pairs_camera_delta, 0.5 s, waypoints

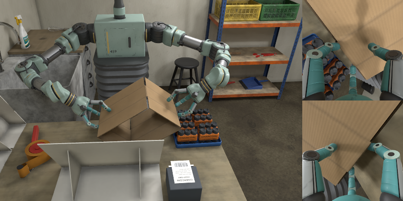R -231 79 1238, 79 49 38, -61 69 38, 83, tips 0 -51 147, 44 22 147, -44 22 146. L 118 28 1237, -78 56 28, -62 -63 -46, 80, tips 0 51 147, 41 -19 146, -42 -23 147. Base. Camera 1695, 0 -85 -53

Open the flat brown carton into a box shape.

R: position x=+75 y=-39 z=-18 rotation rx=+1.5 ry=+10.3 rz=-16.3 grip=-1 thumb thumb_x=+0 thumb_y=+0 thumb_z=+0 index index_x=+0 index_y=+3 index_z=+0 middle middle_x=+2 middle_y=+1 middle_z=+1 | L: position x=-15 y=-51 z=-33 rotation rx=-1.8 ry=-11.2 rz=+17.7 grip=+3 thumb thumb_x=+0 thumb_y=+0 thumb_z=+0 index index_x=-1 index_y=-2 index_z=+0 middle middle_x=-2 middle_y=-3 middle_z=+0 | base forward=+0 left=+0 turn_left=+0.0
